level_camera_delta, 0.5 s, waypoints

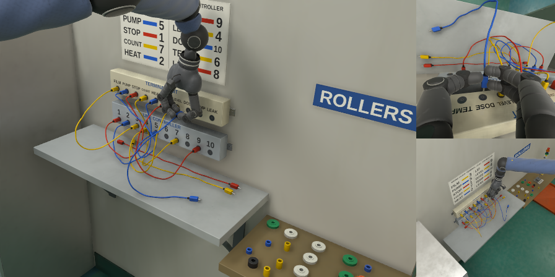R -75 487 1163, -19 97 17, -81 -25 54, 4, tips 0 -16 159, 15 6 160, -15 13 159. Base. Camera 697, 2 43 90, 100 -5 0

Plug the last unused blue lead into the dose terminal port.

R504499506501502499496t500513493i500489494m500489495 B500500500
